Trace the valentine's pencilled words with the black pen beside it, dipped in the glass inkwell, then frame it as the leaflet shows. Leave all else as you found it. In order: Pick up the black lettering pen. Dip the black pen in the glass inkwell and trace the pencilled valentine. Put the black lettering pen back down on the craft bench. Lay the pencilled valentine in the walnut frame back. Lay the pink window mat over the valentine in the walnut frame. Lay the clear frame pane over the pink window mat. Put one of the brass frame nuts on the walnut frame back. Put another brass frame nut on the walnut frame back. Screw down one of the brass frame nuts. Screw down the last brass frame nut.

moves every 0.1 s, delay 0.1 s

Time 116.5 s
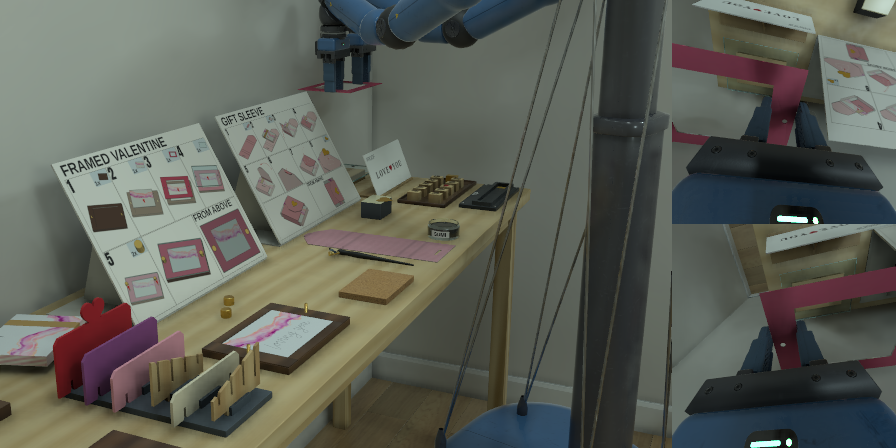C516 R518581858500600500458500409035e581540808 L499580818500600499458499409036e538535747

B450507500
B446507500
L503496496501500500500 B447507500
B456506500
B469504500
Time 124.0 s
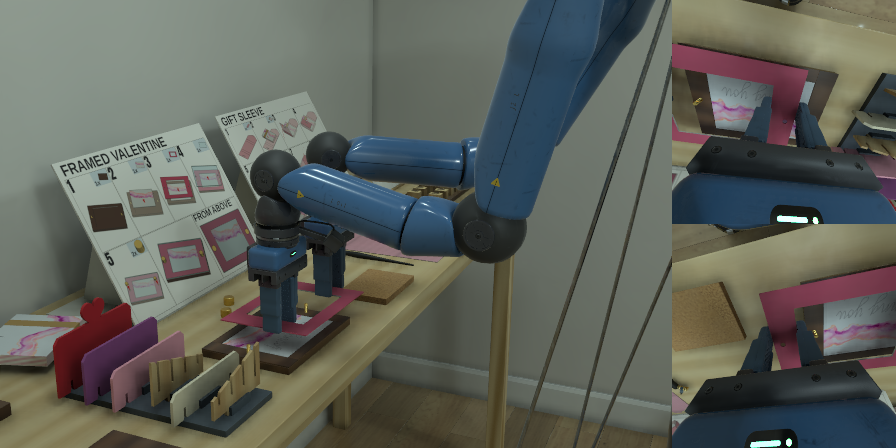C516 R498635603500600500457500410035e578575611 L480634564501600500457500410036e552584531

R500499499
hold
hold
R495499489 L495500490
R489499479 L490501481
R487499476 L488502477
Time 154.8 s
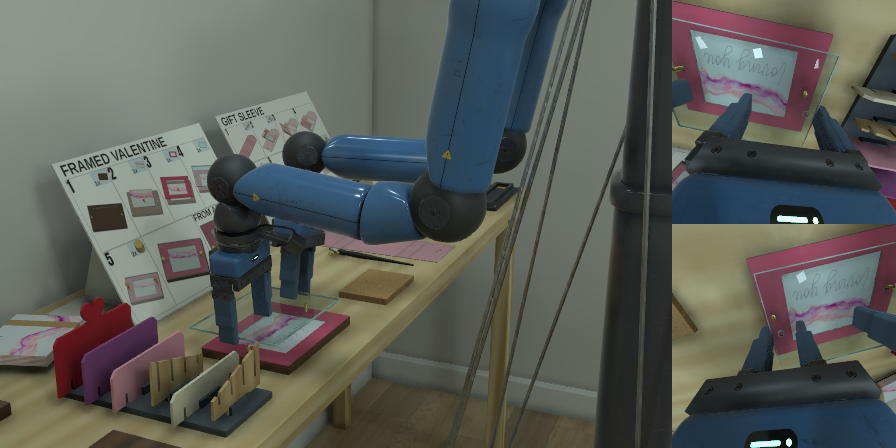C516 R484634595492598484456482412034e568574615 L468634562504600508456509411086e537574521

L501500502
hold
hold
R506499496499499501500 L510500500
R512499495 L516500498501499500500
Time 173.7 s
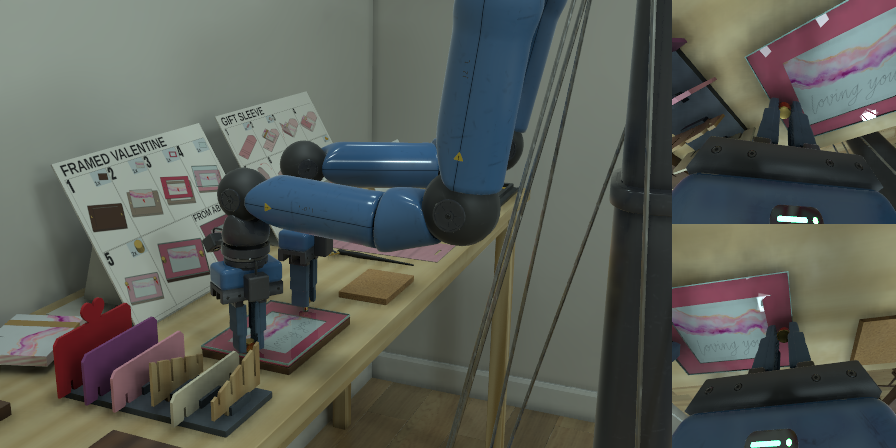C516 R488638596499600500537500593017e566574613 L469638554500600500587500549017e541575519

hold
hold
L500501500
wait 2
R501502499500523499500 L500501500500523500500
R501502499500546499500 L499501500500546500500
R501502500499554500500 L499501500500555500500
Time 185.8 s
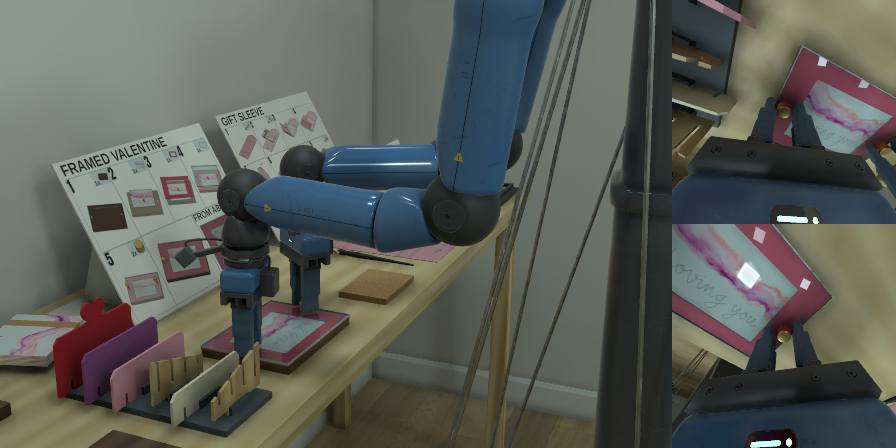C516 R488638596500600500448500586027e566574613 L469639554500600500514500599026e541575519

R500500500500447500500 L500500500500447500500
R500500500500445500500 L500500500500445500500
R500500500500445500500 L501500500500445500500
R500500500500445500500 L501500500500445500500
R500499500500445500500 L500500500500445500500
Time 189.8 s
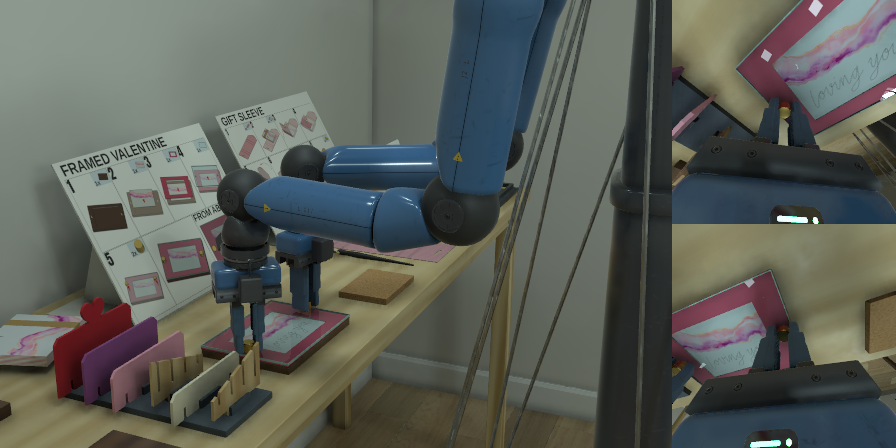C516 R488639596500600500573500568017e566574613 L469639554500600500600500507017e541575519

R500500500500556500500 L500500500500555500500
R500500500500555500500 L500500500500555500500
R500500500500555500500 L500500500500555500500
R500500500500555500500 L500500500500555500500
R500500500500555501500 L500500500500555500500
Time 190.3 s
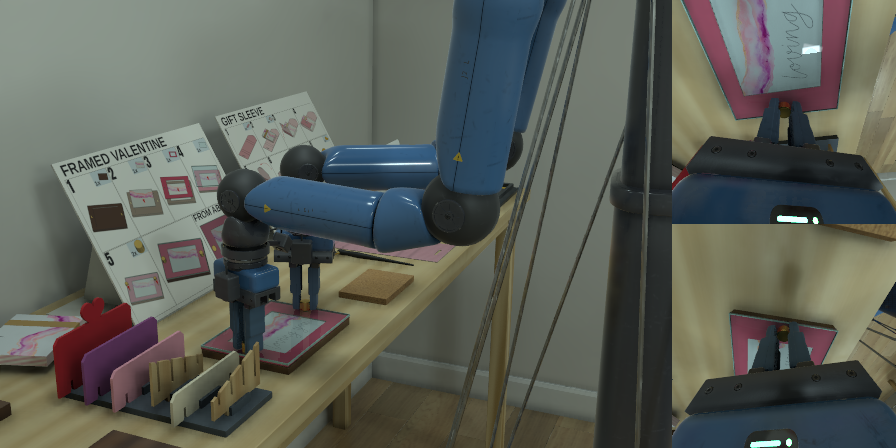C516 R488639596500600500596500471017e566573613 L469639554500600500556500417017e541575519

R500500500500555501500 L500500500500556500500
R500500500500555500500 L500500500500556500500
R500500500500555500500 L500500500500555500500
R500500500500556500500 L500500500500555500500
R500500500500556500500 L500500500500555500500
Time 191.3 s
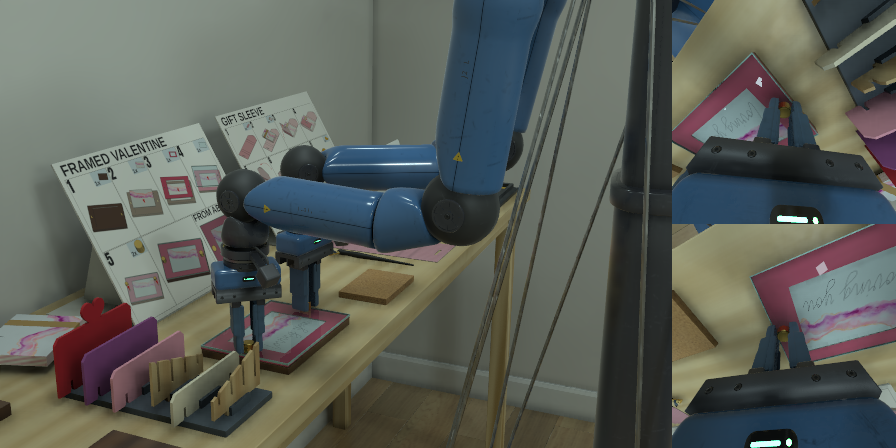C516 R488639596500600501427500431017e566573613 L469639554500600500400500492017e541575519

R500500500499555501500 L500500500500555500500
R500500500500556501500 L500500500499555500500
R500500500500555500500 L500500500500555500500
R500500500500555500500 L500500500500556500500
R500500500500555500500 L500500500500555500500
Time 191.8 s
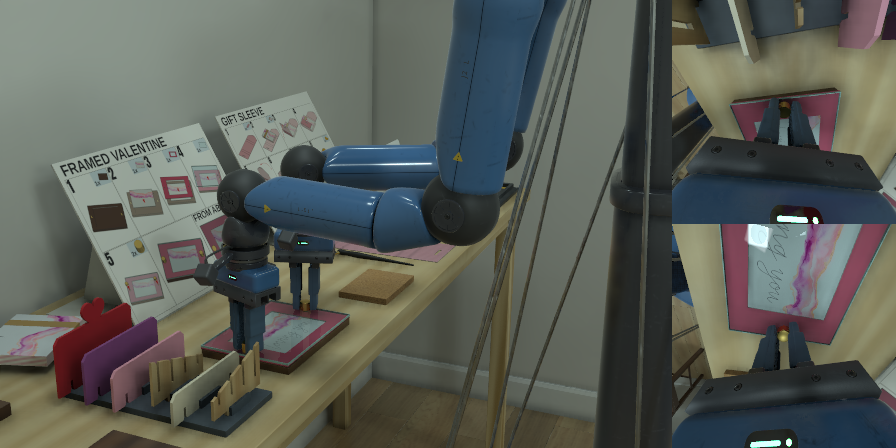C516 R488639596500600500402500518017e566574613 L469639554500600500435500576017e540575519

R500500500500556500500 L500500500500555501500
R500500500500552500500 L500500500500552501500
R500500500500532500500 L500500500500532500500
R500500500500511500500 L500500500500511500500
L500500500500502500500
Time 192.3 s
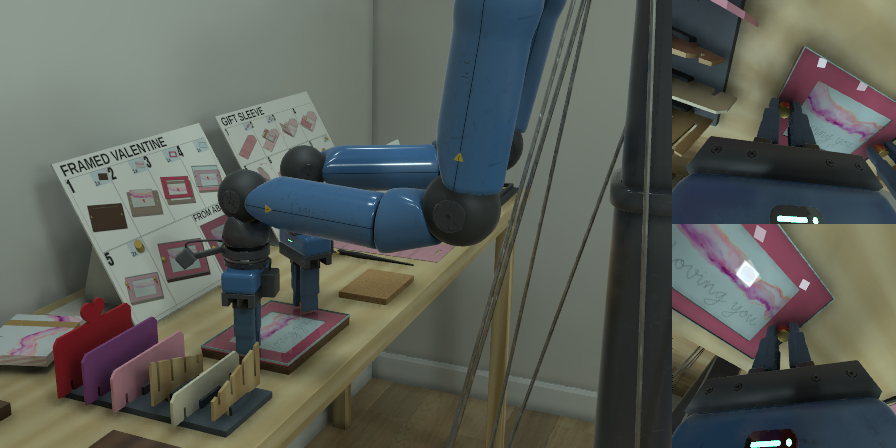C516 R488639596500600500454500589017e566573613 L469639554500600500520500598017e541575519

hold
R500500500500500500510 L500500500500500500510
R500500500500500500509
hold
hold
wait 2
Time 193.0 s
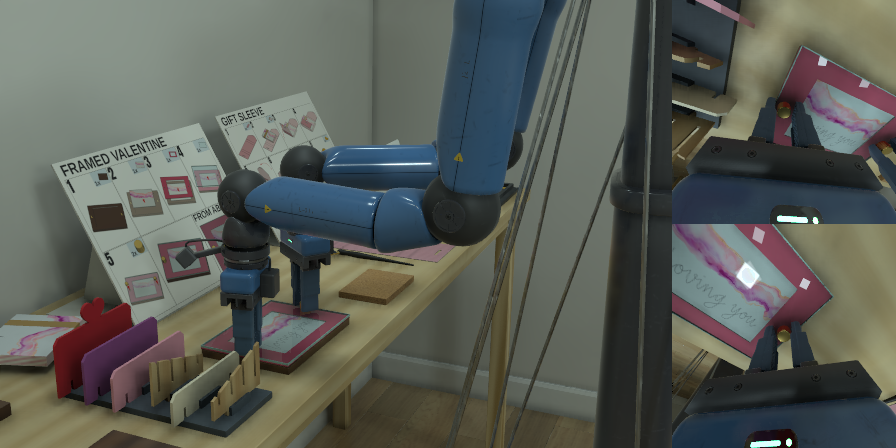C516 R488639596500600500454500589026e566574613 L469639554500600500521500598027e541575519

R500500500500496500500 L500499500500496500500
R500500500500477500500 L500499500500477500500
R500499500500456500500 L500500500500456500500
R500499500500447500500 L500500500500447500500
R500500500500445500500 L500500500500445500500
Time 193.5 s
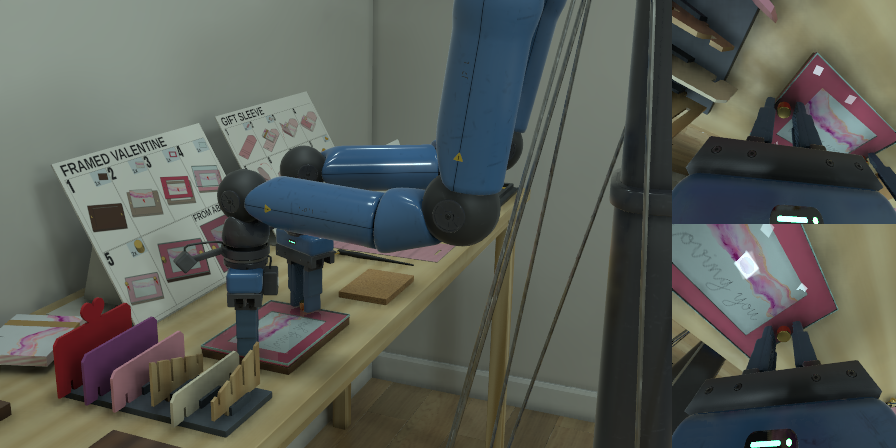C516 R488639596500600500420500561026e566573613 L469639554500600500476500597027e541575519

R500500500500445500500 L500500500500445500500
R501500500500445500500 L500500500500445500500
R501500500500445500500 L500499500500444500500
R500500500500445500500 L500499500501444500500
R500499500500444500500 L500500500501445500500
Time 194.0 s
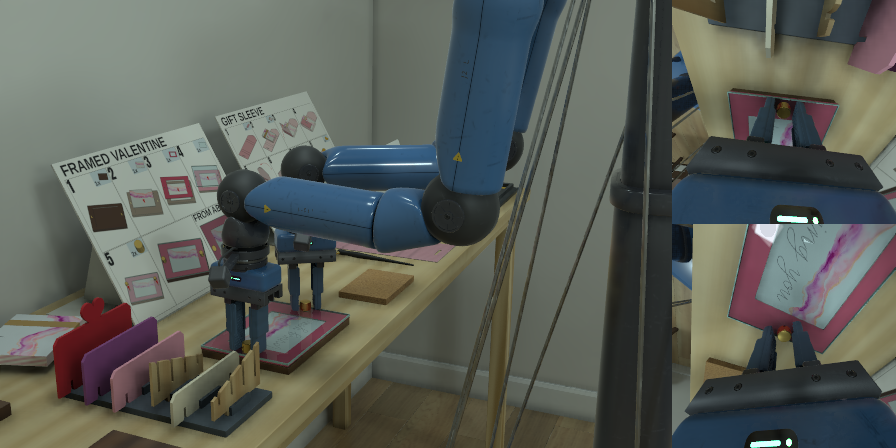C516 R488639596500600500407500462026e566574613 L469639554500600500404500528027e541575519

R500499499500444500500 L501500500500445500500
R500500500500445500500 L500500500500445500500
R500500500501445500500 L500500500500445500500
R500500500501445500500 L500500500500445500500
R500500500500445499500 L500500500500445500500
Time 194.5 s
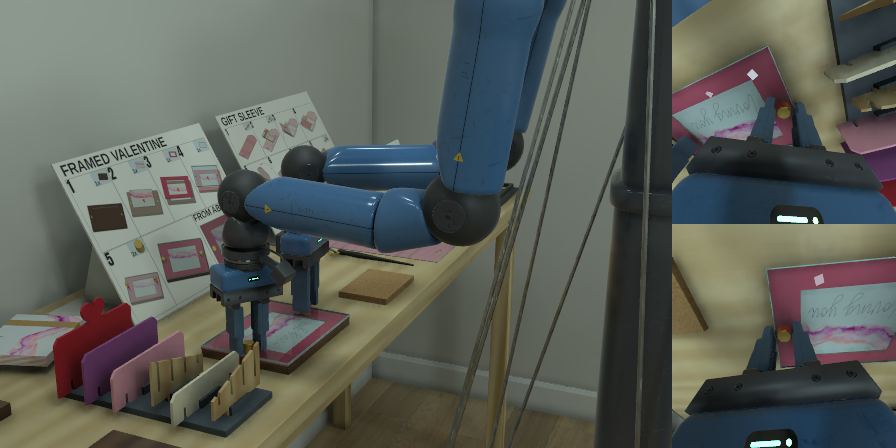C516 R488639596499600500487500401026e566574613 L469639554500600500427499431027e541575519

R500500500500445499500 L500500500501445500500
R500500500500445500500 L500499500501445500500
R500500500500445500500 L501499500500445500500
R500499500500445500500 L501500500500445500500
R500499500500445500500 L500500500501445500500
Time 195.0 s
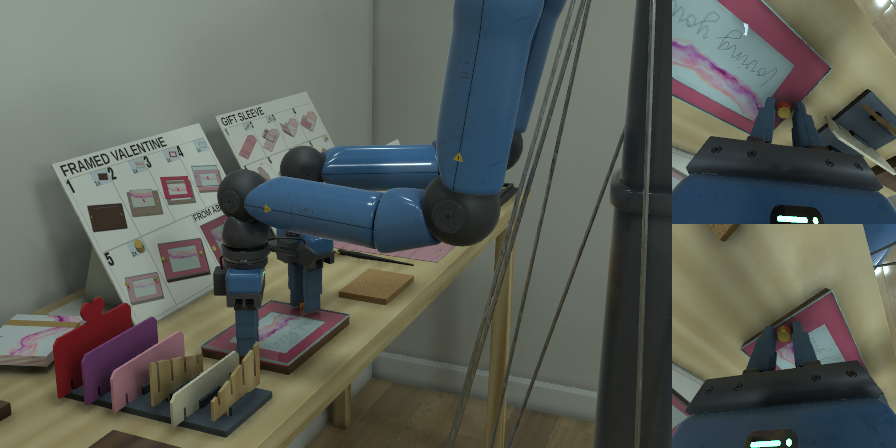C516 R488639596500600500579500439026e566573613 L469639554500600500522500403027e541575519

R501500500500445500500 L500500500501445500500
R501500500500445500500 L500500500500444500500
R500500500500445500500 L500500500500445500500
R500500500500445500500 L500499500500445500500
R500500500500444500500 L500499500501445500500
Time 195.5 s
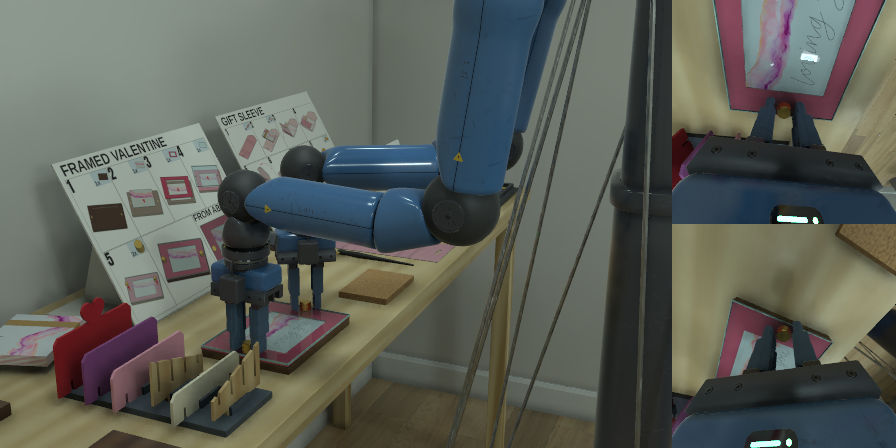C516 R488639596500600500593500537026e566573613 L469639554500600500596500470027e541575519

R500499500500444500500 L500500500501445500500
R500499500500449500500 L500500500500448500500
R500500500500468501500 L500500500500468500500
R500500500 L500500500500489500500
hold
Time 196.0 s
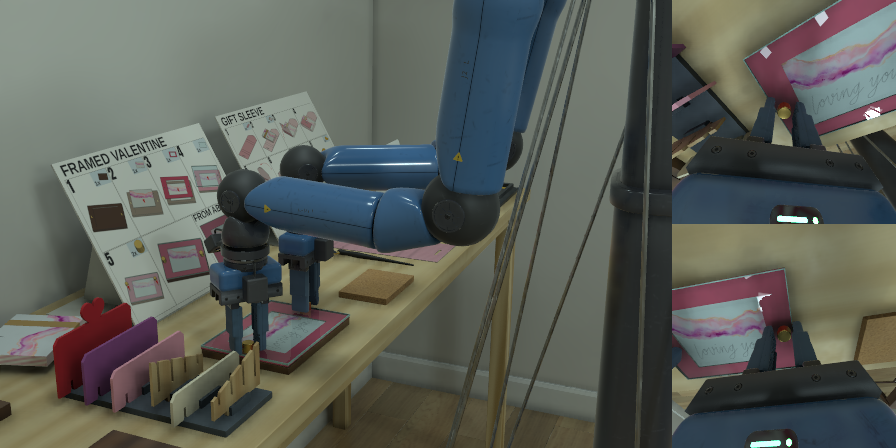C516 R488639596500600500537500593026e566574613 L469639554500600500587500549027e541575519

R500500500500500500493 L500499500500500500493
hold
hold
hold
R500499500500500500493
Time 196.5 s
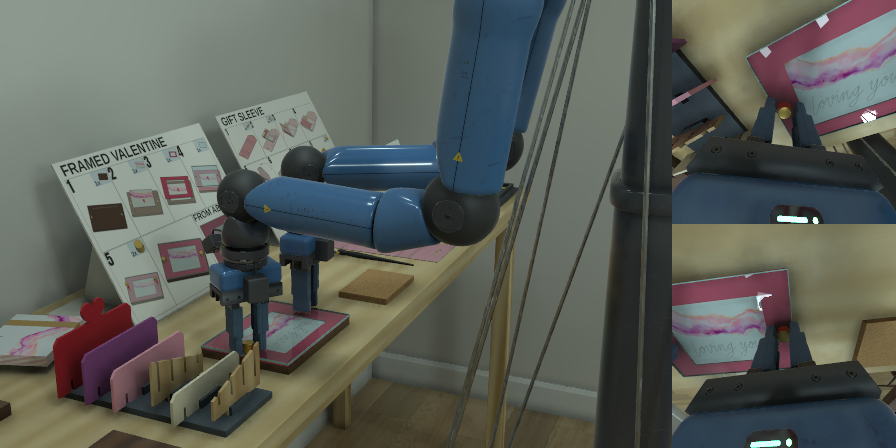C516 R488639596500600500537500593019e566574613 L468639554500600500587500549020e541575519

L501500500500500500493
hold
L500500500500500500493
R500499500500500500493
L500500500500500500493
R500499500500504500500 L500500500500504500500
R500499500500523500500 L500500500500523500500
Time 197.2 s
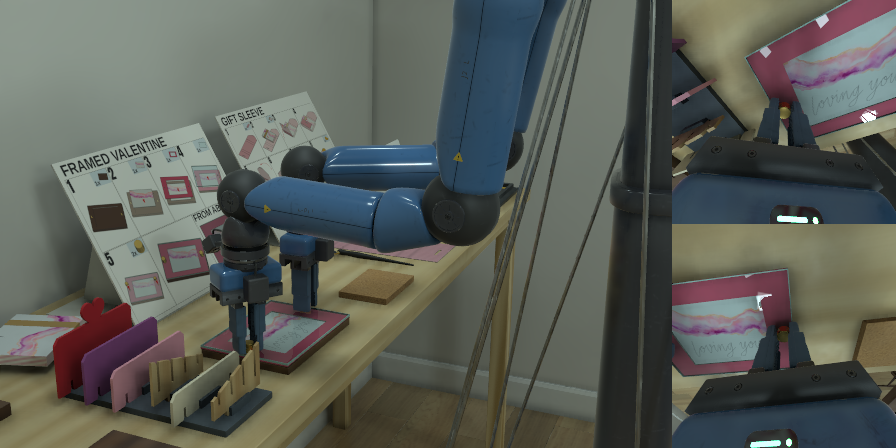C516 R488639596500600500539500592017e566574613 L469639554500600500588500547017e541575519

R500499500500544500500 L501500500500544500500
R500499500500553500500 L500500500500553500500
R500499500500555500500 L500500500500555500500
R500499500500555500500 L500500500500555500500
R500499500500555500500 L500500500500555500500
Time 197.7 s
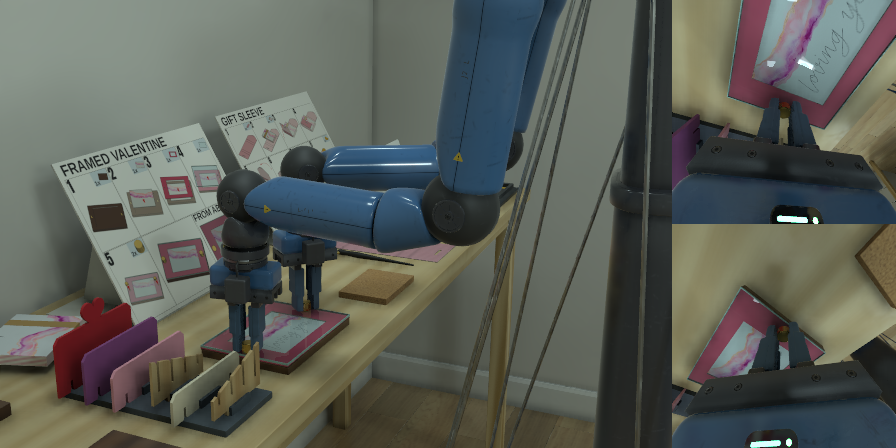C516 R488639596500600500597500523017e566574613 L469639554500600500590500456017e541575519

R500499500500556500500 L500500500500555500500
R500499500500556500500 L500500500500556501500
R500499500500555500500 L500500500500556501500
R500499500500555501500 L500500500499555500500
R500499500500555501500 L500500500499555500500
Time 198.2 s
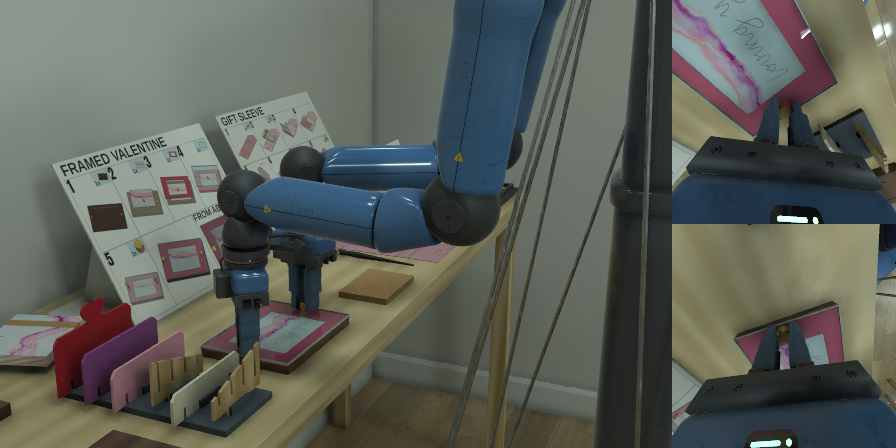C516 R488639596500600501568500427017e566573613 L469639554500600500507500400017e541575519

R500499500500555500500 L500500500500555500500
R500499500499555500500 L500500500500555500500
R500499500499555501500 L500500500500556500500
R500499500500556500500 L500500500500556500500
R500499500500556500500 L500500500500555500500
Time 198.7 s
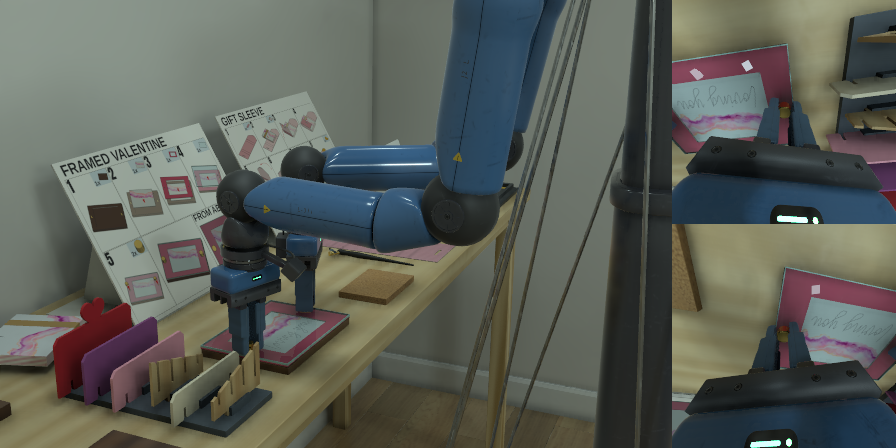C516 R488639596500600500471500404017e566574613 L469639554500600500417500444018e540575519

R500500500500555500500 L500500500500555500500
R500500500500555500500 L501500500500556501500
R500499500500556500500 L501500500500556501500
R500499499500556500500 L501500500500556500500
R500500499500555501500 L501500500499556500500
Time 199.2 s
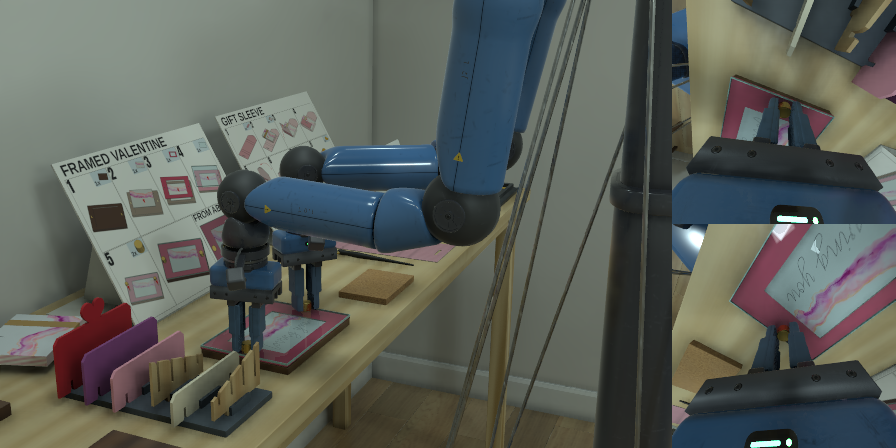C516 R488639596501600500403501477018e566573613 L469639554500600500410500543018e541575519

R500500499500555501500 L500500500499555500500
R500500500500556500500 L500500499500555500500
R500500500500556500500 L500500499500556500500
R500500500500556501500 L501500500500556500500
R499500500500552501500 L501500500500552500500
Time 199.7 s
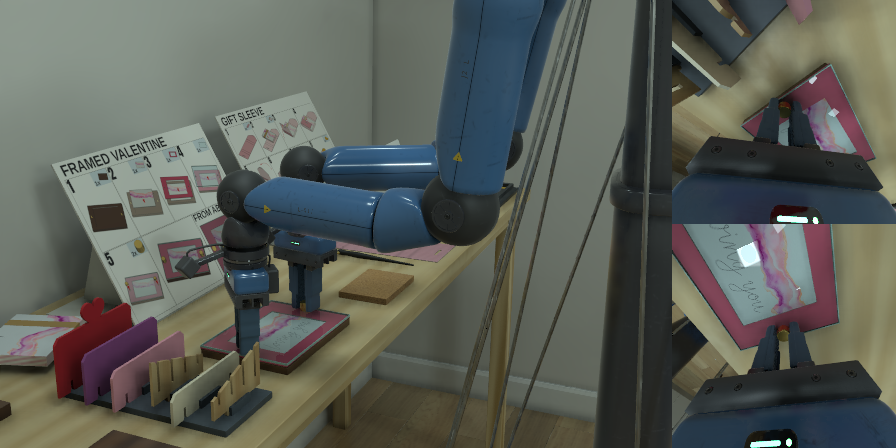C516 R489639596500600500431500572018e566574613 L469639554500600500492500600018e541575519

R499500500500532500500 L500500500500532500500
R500500500500512500500 L500500500500512500500
hold
hold
R500500500500500500510 L499500500500500500510
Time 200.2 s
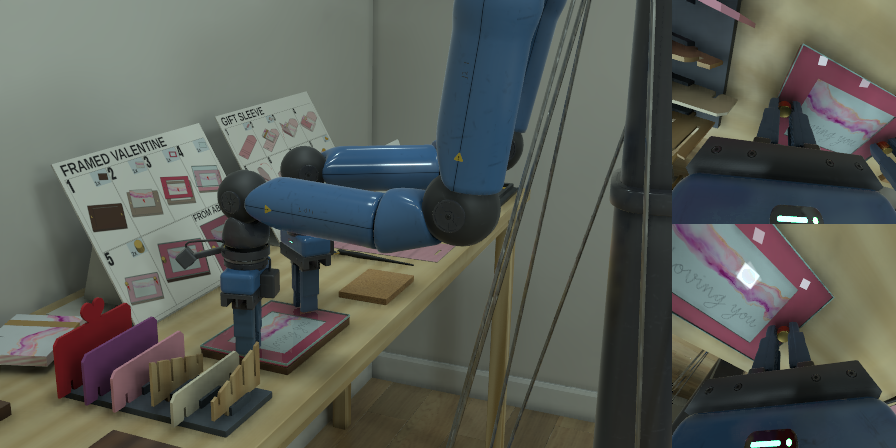C516 R488639595500600500455500589017e566574613 L469639554500600500521500598017e541575519

L499500500500500500509
hold
hold
hold
hold
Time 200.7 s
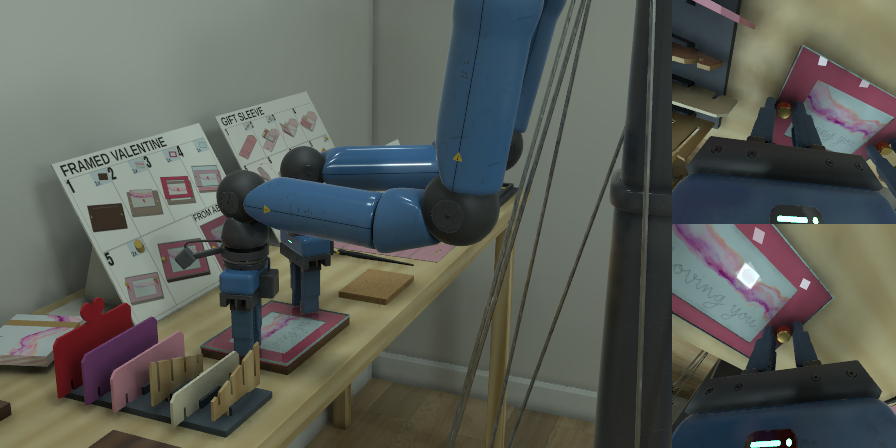C516 R488639595500600500455500589027e566574613 L468639554500600500521500598026e540575519

hold
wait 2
R500500500500477500500 L501500500500477500500
R500500500500454500500 L501500500500454500500
R500499500500446500500 L500500500500446500500
R500499500500445500500 L500499500500445500500
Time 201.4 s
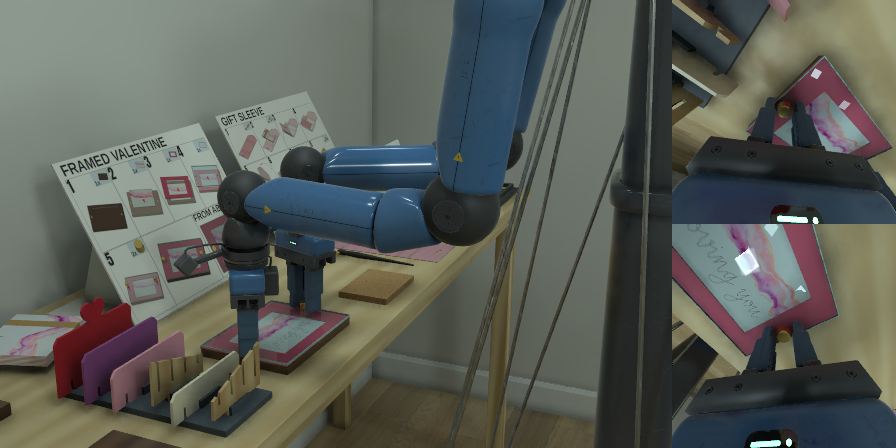C516 R488639595500600500415500553027e566574613 L469639554500600500467500594026e541575519

R500500500500445500500 L500499500500445500500
R500500500500445500500 L500500500500445500500
R500500500500445500500 L500500500500445500500
R500500500500449500500 L500500500500449500500
R501500500500468500500 L500500500500468500500
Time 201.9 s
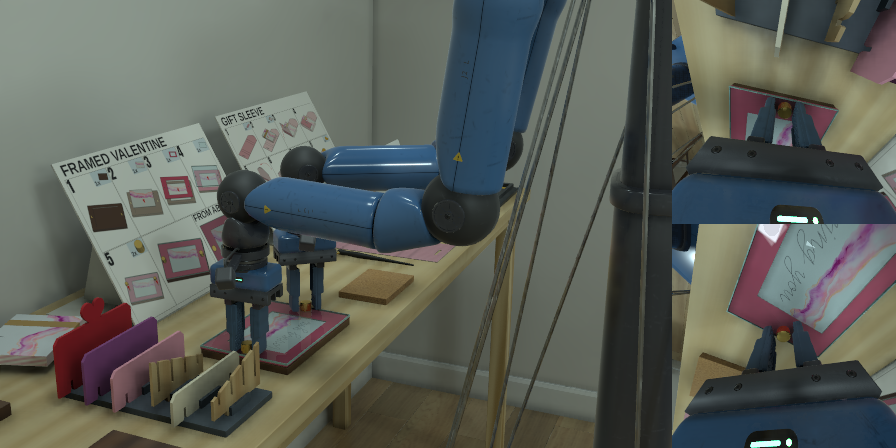C516 R488639595500600500411500455027e566574613 L469639554500600500402500521026e541575519

hold
R500499500
R500499500500500500493 L500499500500500500493
hold
hold
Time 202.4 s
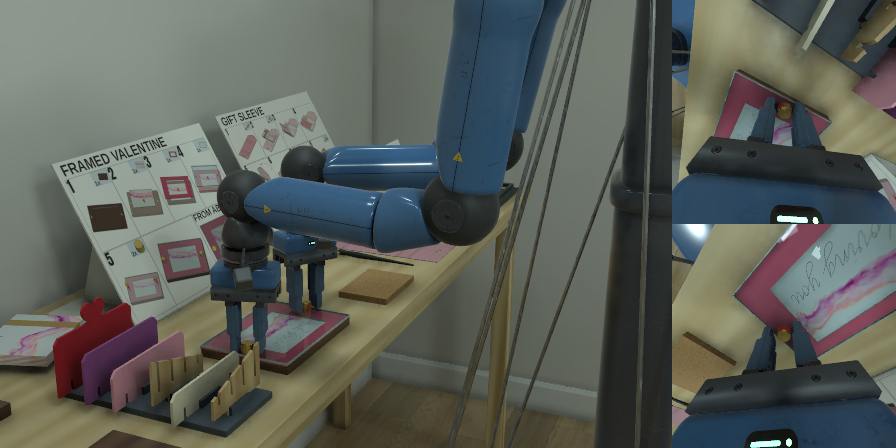C516 R488639595500600500415500447027e566574613 L469639554500600500401500511026e540575519

hold
hold
R500500500500500500493 L500500500500500500493
hold
R500500500500500500493
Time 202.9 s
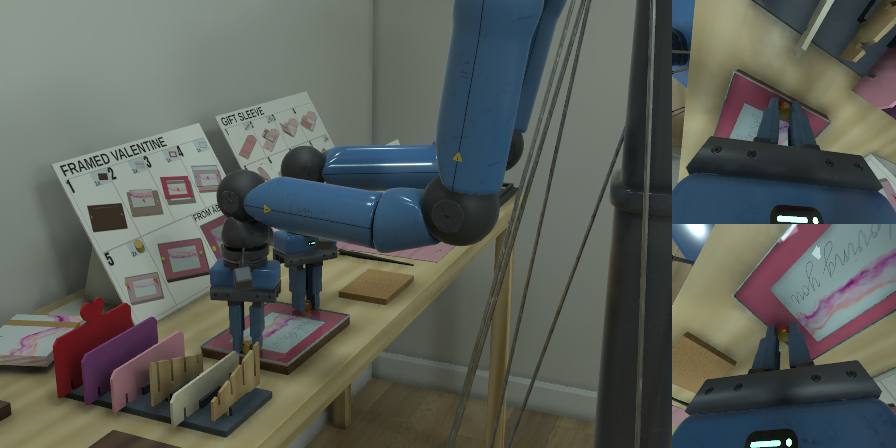C516 R488639596500600500415500447017e566574613 L469639554500600500401500511018e540575519

hold
R500500500500500500493 L501500500500500500493
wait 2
R500500500500515500500 L500500500500516500500
R500500500500531500500 L500500500500531500500
R500500500500536500500 L500500500500536500500
R500500500500535500500 L500500500500535500500
R500500500500486500500 L500500500500486500500
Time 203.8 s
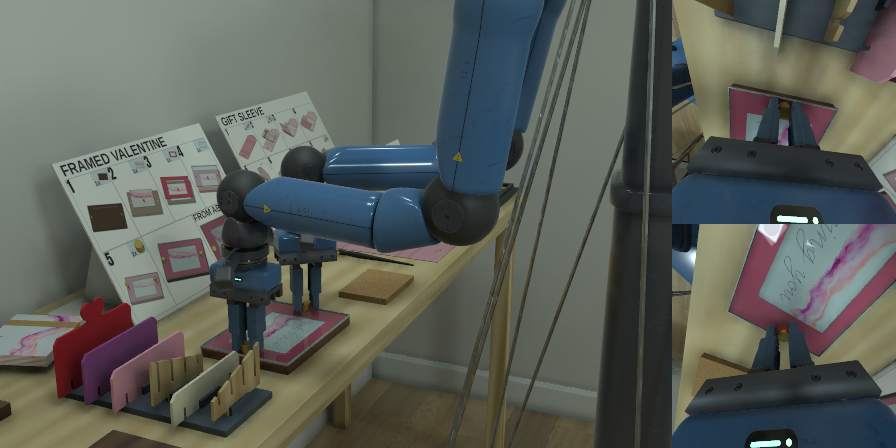C516 R488639596500600500401500486018e566574613 L469639554500600500414500552018e540575519

hold
hold
hold
hold
R500500500500513500500
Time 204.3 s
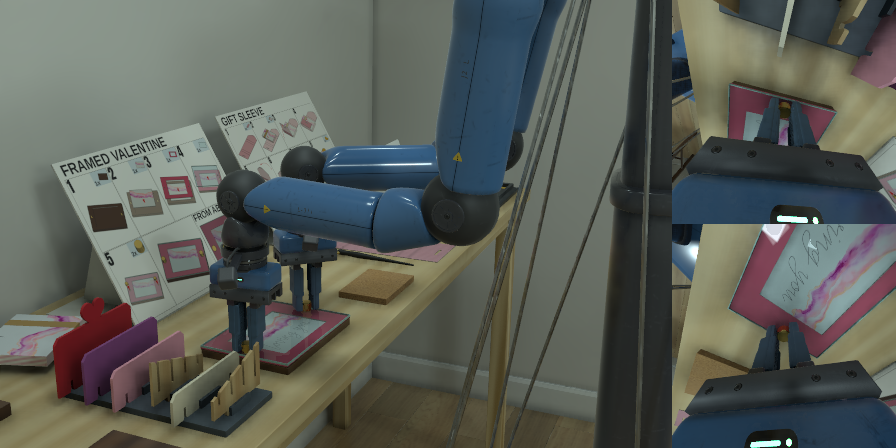C516 R488639596500600500405500468017e566574613 L469639554500600500406500535017e540575519

R500500500500526500500
R500500500500531500500
R500500500500530500500
R500500500500523500500
R500500500500515500500
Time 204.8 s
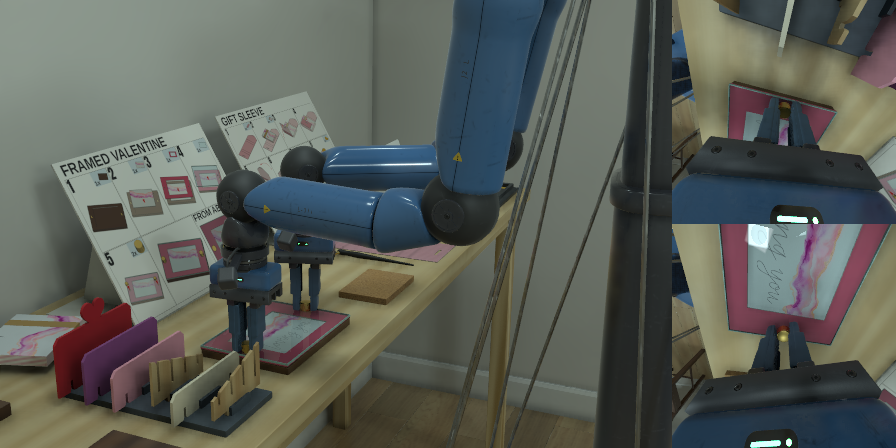C516 R489639596500600500401500516017e566574613 L469639554500600500406500535017e540575519

R500500500500511500500
R500500500500510500500
R500500500500510500500
R500500500500512500500
R500500500500519500500
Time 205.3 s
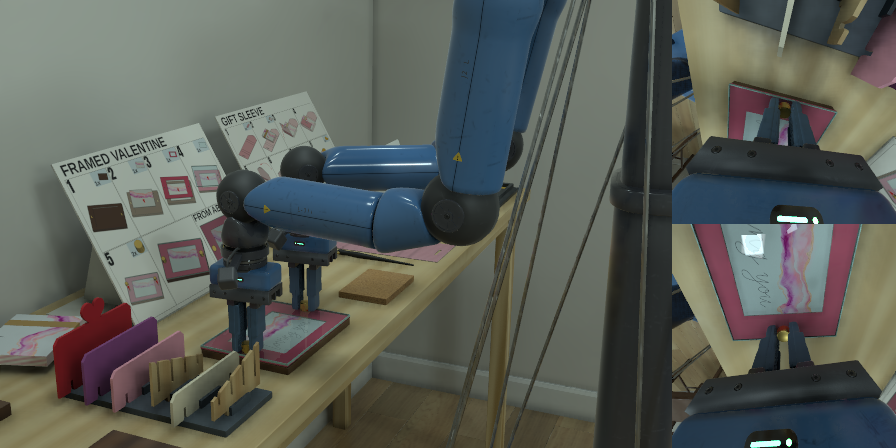C516 R489639596500600500407500536017e566574613 L469639554500600500406500535017e540575519

R500500500500527500500
R500499500500531500500
R500499500500530500500
R500500500500523500500
R500500500500515500500
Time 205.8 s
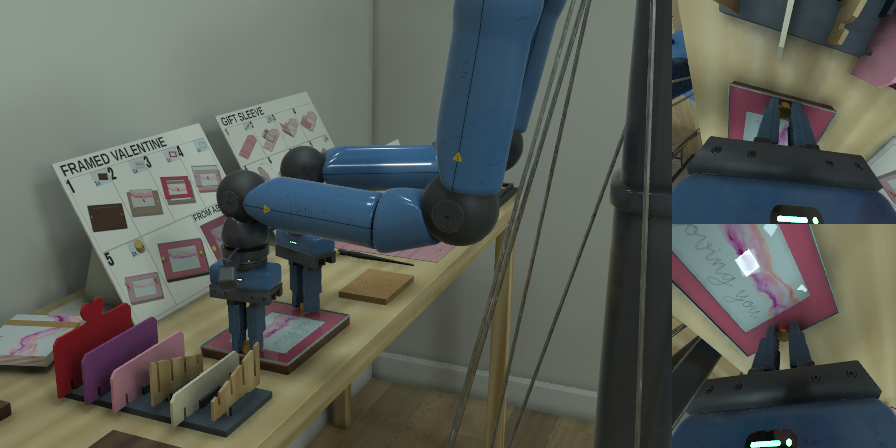C516 R489639596500600500436500576017e566574613 L469639554500600500406500535017e540575519

R500500500500511501500
R500500500500510500500
R500500500500510500500
R500500500500510500500
hold
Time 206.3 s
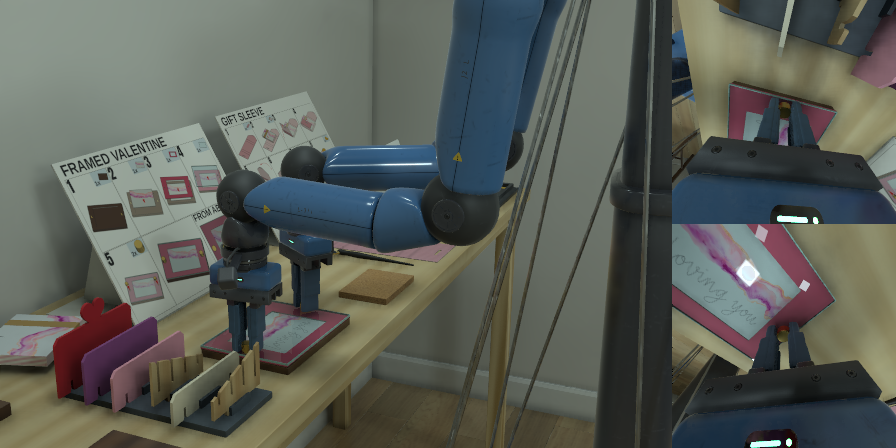C516 R489639596500600500452500588017e566574613 L469639554500600500406500535017e540575519

R500500500500502500500
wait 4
R500500499
hold
hold
R500500499500500500521 L500500500500500500521
hold
hold
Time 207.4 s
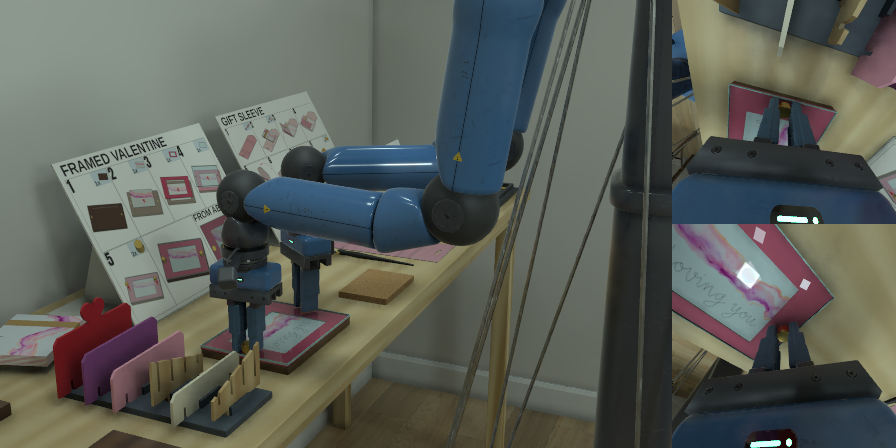C516 R489639596500600500453500588017e566574613 L469639554500600500406500535017e540575519

hold
hold
hold
R500495500500500500505 L500495500500500500504
R500487500 L500487500
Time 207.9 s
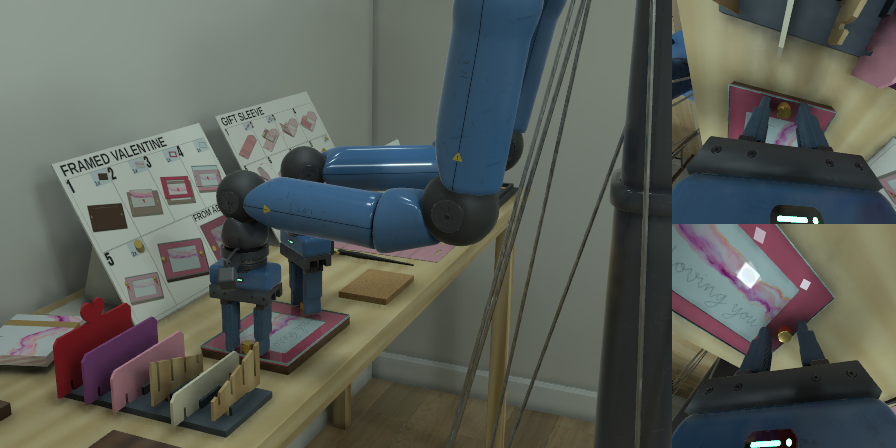C516 R488639595500600500453500588042e566574613 L469639554500600500406500535042e540575519

R502480500500500500506 L503480499500500500506
R507475498 L507475498
R515473495500500500504 L515473495500500500505
R524474491 L524473491
R529477490500500500504 L529476490500500500503
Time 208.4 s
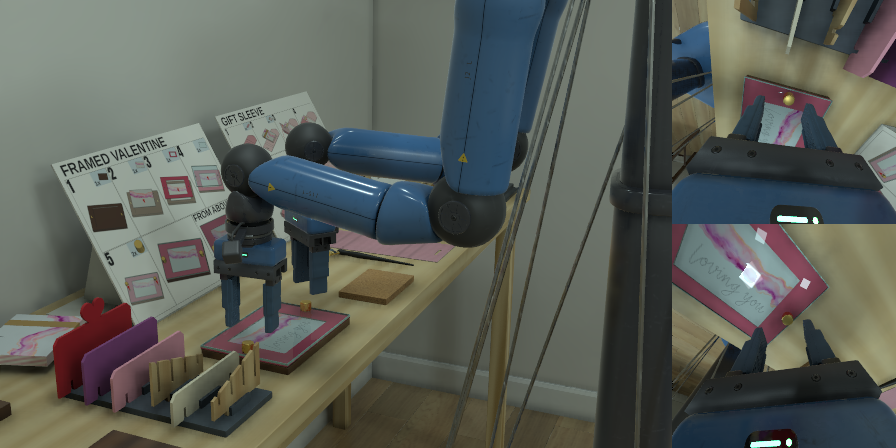C516 R493627594500600500453500588053e572574614 L473627552500600500406500535053e546575516

R527479491 L527480491
R519485494 L519486494
L508494497
hold
hold
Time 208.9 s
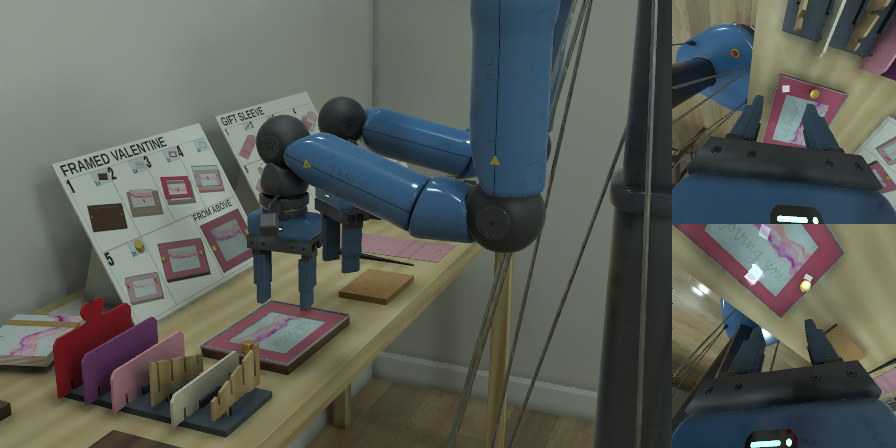C516 R503619590499600500453500588057e578575615 L483619549499600500406499535056e553575513

R500500500
hold
hold
R502499499 L501499499
hold
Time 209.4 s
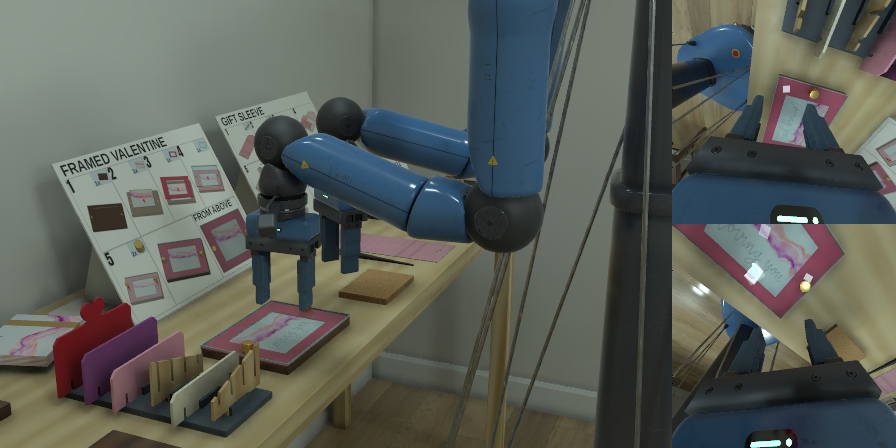C516 R503619590500600500453500588057e578575615 L483619549500600500406500535056e553575513

hold
hold
hold
hold
hold
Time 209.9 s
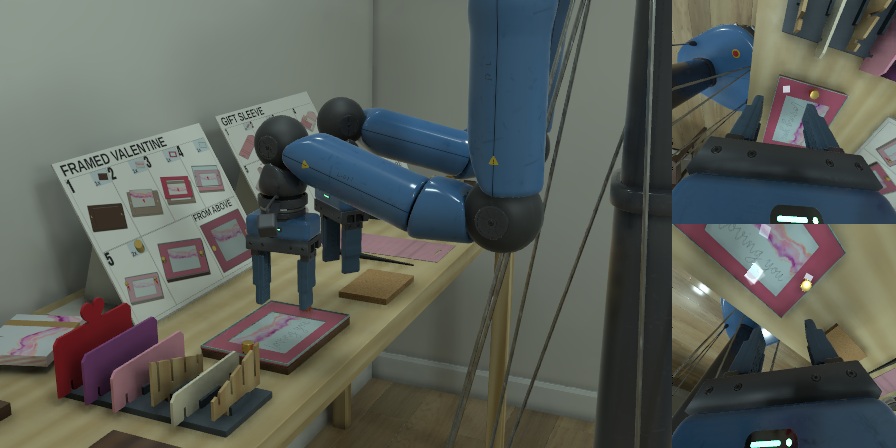C516 R503619590500600500453500588057e578575615 L483619549500600500406500535056e553575513

hold
hold
hold
hold
hold
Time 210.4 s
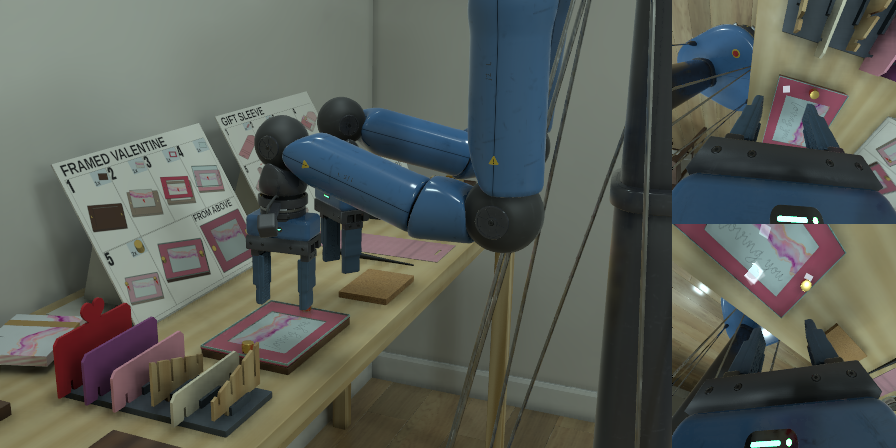C516 R503619590500600500453500588057e578575615 L483619549500600500406500535056e553575513

done
